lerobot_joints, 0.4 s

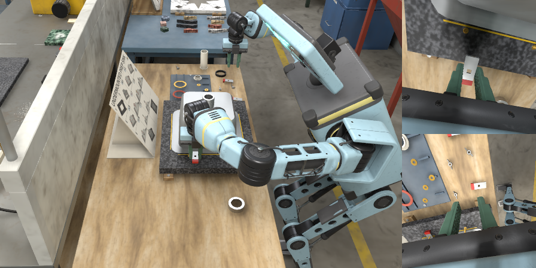R joints 141 92 -89 118 -81 108 119, 369 -479 186, 0 -1 -100, -100 3 0, 31. L joints 130 20 -95 85 97 -85 -26, 559 66 110, 1 -5 -100, -100 1 -1, 21. Torso joints 319. Base. Camera 608 1119 1076, -5 -77 -63, -100 4 3
{"right_j1.pos": 141.5, "right_j2.pos": 91.8, "right_j3.pos": -89.4, "right_j4.pos": 117.9, "right_j5.pos": -81.5, "right_j6.pos": 107.5, "right_j7.pos": 119.0, "right_grip.pos": 28, "left_j1.pos": 129.5, "left_j2.pos": 20.5, "left_j3.pos": -95.2, "left_j4.pos": 85.4, "left_j5.pos": 97.4, "left_j6.pos": -85.0, "left_j7.pos": -26.0, "left_grip.pos": 19, "t1.pos": 319.4, "forward.pos": 0.0, "left.pos": 0.0, "turn_left.pos": 0.0}

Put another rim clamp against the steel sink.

{"right_j1.pos": 141.3, "right_j2.pos": 91.8, "right_j3.pos": -89.5, "right_j4.pos": 117.9, "right_j5.pos": -81.5, "right_j6.pos": 107.3, "right_j7.pos": 119.1, "right_grip.pos": 28, "left_j1.pos": 128.3, "left_j2.pos": 10.4, "left_j3.pos": -94.7, "left_j4.pos": 73.2, "left_j5.pos": 97.1, "left_j6.pos": -85.0, "left_j7.pos": -28.0, "left_grip.pos": 0, "t1.pos": 321.1, "forward.pos": 0.1, "left.pos": -0.1, "turn_left.pos": 0.0}
